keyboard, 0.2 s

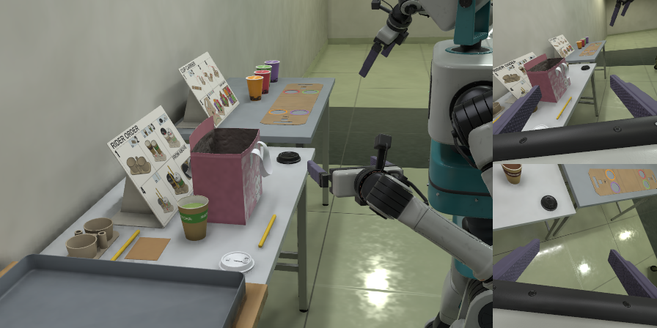R 400 370 1835, -24 78 58, 65 -31 69, 128. L 185 443 1124, -14 14 98, 99 3 14, 128. Base. Camera 775, -2 36 93, 100 5 0

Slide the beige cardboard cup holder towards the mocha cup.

B 6 0 -0.6
